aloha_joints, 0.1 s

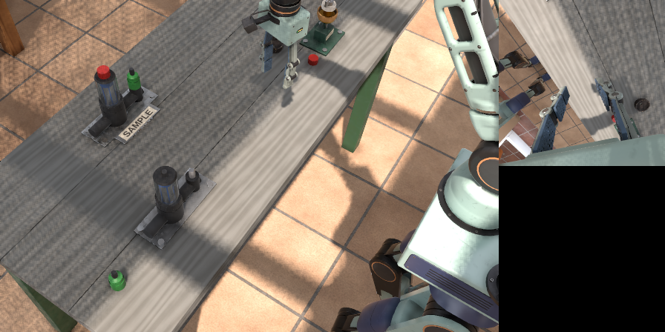R joints 5 33 -10 96 7 52 86, 535 -105 990, -1 1 -100, 97 -23 -1, 58. Torso joints 407. Base. Camera 124 688 1882, 29 -49 -82, -83 -55 4
[0.083, 0.583, -0.170, 1.678, 0.126, 0.899, 1.499, 0.42, 0.407, 0.000, 0.000, 0.000]

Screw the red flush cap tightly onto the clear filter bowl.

[0.225, 0.664, -0.119, 1.619, 0.099, 0.864, 1.307, 0.40, 0.408, 0.000, 0.000, 0.000]
